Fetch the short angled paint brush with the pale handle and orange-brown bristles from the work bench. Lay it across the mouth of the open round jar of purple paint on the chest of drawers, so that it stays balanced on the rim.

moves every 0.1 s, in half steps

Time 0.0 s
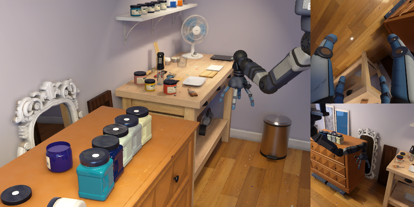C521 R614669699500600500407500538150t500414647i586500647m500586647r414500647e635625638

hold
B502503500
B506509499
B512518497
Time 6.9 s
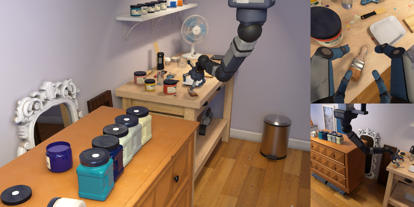C521 R565675809481574565596528496086t500449646i551500646m500551646r449500646e595631704

R498504511503526525500
R497508508501522524500
R497508508502520520500
R500504504501512513500
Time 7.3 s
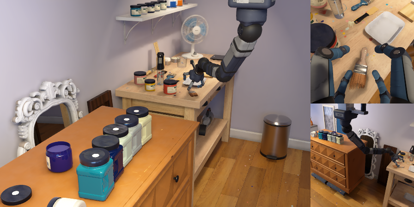C521 R564677811481570569587544480086t500449646i551500646m500551646r449500646e595631704

hold
R502500501
hold
R500500500500500500500
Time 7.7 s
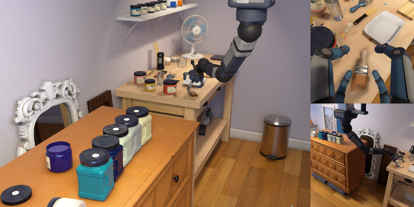C521 R564677812480569570586546479086t500449646i551500646m500551646r449500646e595631704

R499506502501506506500
R498512503501510510500
R499514502501510510500
R501512503500506507500
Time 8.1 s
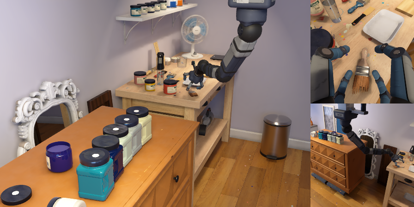C521 R564678812480567571582551474086t500449646i551500646m500551646r449500646e595631703

R500512500
R502504501502502501500
hold
R500500500500500500500
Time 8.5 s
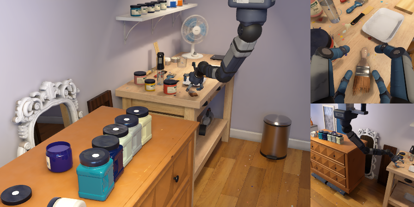C521 R564680812480567572581553473086t500449646i551500646m500551646r449500646e595631703

hold
R500500500
hold
hold
R500512507
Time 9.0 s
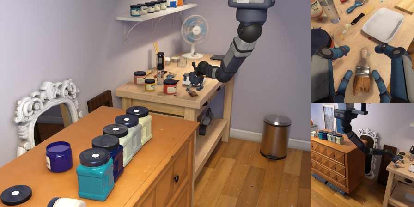C521 R564680812480567572581553473086t500449646i551500646m500551646r449500646e595631703

R500524512500498500500
R501526510
R501524503
R500514500
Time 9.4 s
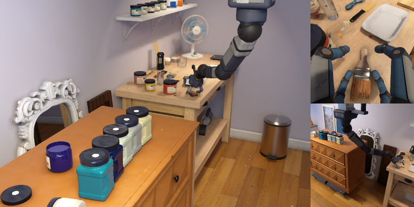C521 R564686814480567571581553474086t500449646i551500646m500551646r449500646e595629706

R500506500
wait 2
Rt500502500i498500500m500498500r502500500
R500502500t500505500i495500500m500495500r505500500
R500504500
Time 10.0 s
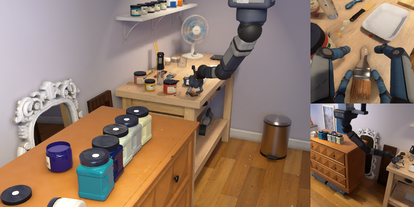C521 R564686814480567571581553474081t500452646i549500646m500549646r451500646e595629707

R500504500t500501500i499500500m500499500r501500500
R500504500t500504500i494500500m500494500r506500500
R500504500t500501500i499500500m500499500r501500500
Rt500503500i496500500m500496500r504500500
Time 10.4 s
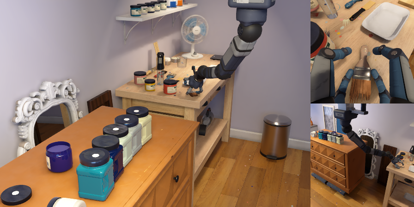C521 R564687814480567571581553474074t500455647i544500646m501545646r455500646e595628707

Rt500501500i500500501m500499500r501500500
Ri499500500m499500500r499500500
Rt500502500i497500500m499497500r503500500
R500498500t500506499i490500498m499490499r510501499
R500484500t500511497i484500496m500484496r517501496
R499466502t500499500i502500500m499499500r501501500
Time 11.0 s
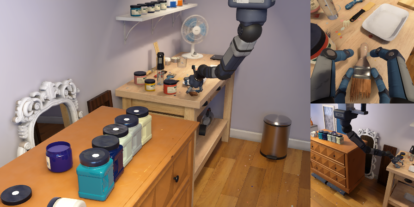C521 R564685814480567571581553474061t500463645i534500644m504540646r460497646e595629706

R491446504t500496501
R478428505500496500500m496503501r497504501
R459414505500494500500i504500501m496501501r499504501
R447408502500492500500m497500500
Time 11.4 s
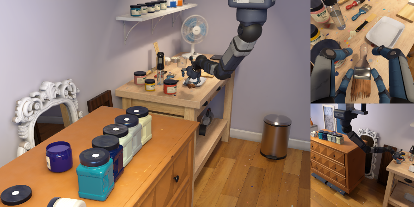C521 R558669815478567571582553476072t500457646i543500646m500545647r455500647e593628706

R438408497500490500500
R438410494500488500500m498498499r503502499
R435410488500488500500m499497499
R435412483500488500500r504501499
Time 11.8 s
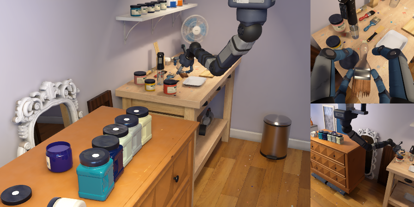C521 R544649812472567569584552483072t500457646i543500647m499546647r455501647e587624709

R434414478500488500500m499496500
R435414476500488500500m499496500r504501499
R435416471499488502500m499495500
R440420467499488502500r505501499
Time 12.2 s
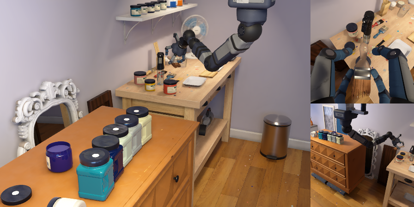C521 R530630806465567566584553491071t500457646i543500647m500545647r455500647e580618711

R446428466500490500500
R452436468500490500500m498495499
R461448471498492499500r505501499
R473460479498494499500
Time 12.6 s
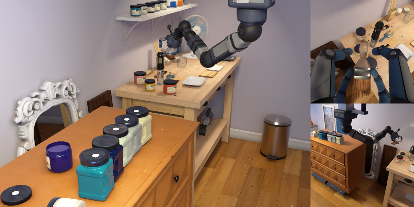C521 R521618799461567563585552496070t500457646i543500647m500544647r456499646e574613712

R482478487500496500500
Rr505502500
hold
Rr505503500
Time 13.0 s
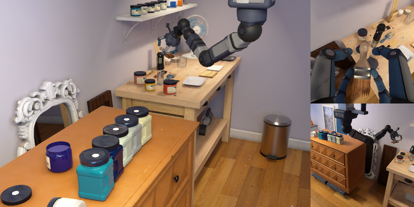C521 R519616798461567563585552497070t500457646i543500647m501544647r456499647e573612712

Rm498495499
Rr505503499
Rm497495499 B499500500
B497500501
Rr505504499 B496500502
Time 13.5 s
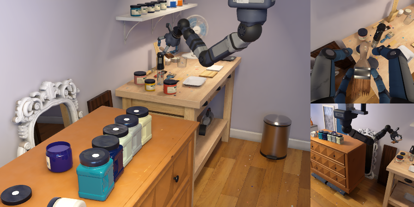C521 R519616798461567563585552497070t500457646i543500647m501543647r457499647e573612712

B495500502
B493500503
Rm496495499 B492500504
B491500504
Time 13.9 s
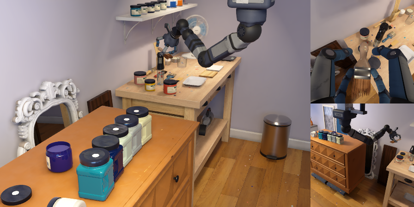C521 R516616794460567563585552498070t500457646i543500647m501543647r457499647e571612709

B490500504
Rr505504499 B490500504
B490500504
B490500504
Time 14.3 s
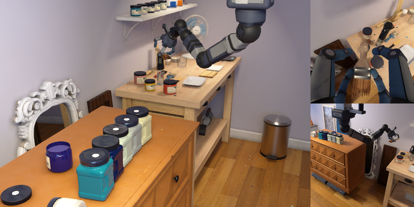C521 R513616789459567562585552499070t500457646i543500647m501543647r457500647e569612705

B490500504
Rm495495498 B491500504
Rr505504498 B492500503
B493500503
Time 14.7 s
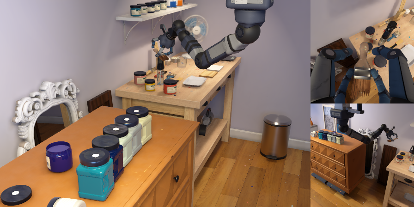C521 R509616785459567562585552500070t500457646i543500647m500544646r456500647e566612701

Rm496494499r506505498 B495500503
Rr506505499 B496500502
hold
hold
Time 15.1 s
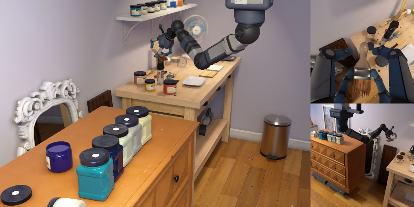C521 R508616782458567561585552501071t500457646i543500647m500544646r456500646e565612699

Rr507504499 B499500501
Rm496493500 B497500501
B496500502
B494500502
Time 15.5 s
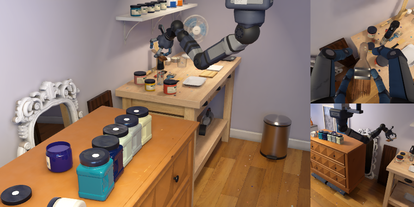C521 R507616781458567561585552501071t500457646i543500647m500544647r456500646e565612698

Rm496492499 B493500503
B492500503
Rr508504499 B491500504
B490500504
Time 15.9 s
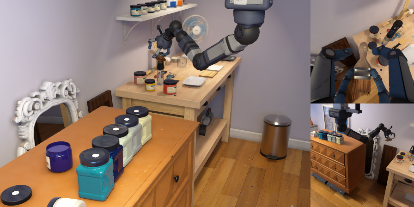C521 R504616777457567561585552502070t500457646i543500647m500544647r456500646e563612694

Rm496492498 B490500504
Rr508504499 B490500504
B490500505
Rr508504499 B490500504
